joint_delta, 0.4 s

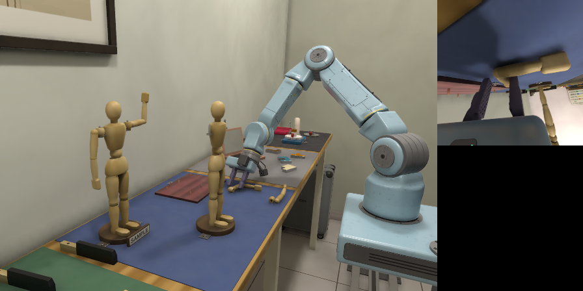R joints 41 49 47 122 2 19 -95, 511 56 840, 13 56 -82, -97 23 0, 32. Torso joints 481. Base. Camera 159 1008 1223, 40 -88 -24, -91 -42 2

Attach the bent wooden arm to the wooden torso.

R497502498499501497501468 B500500500
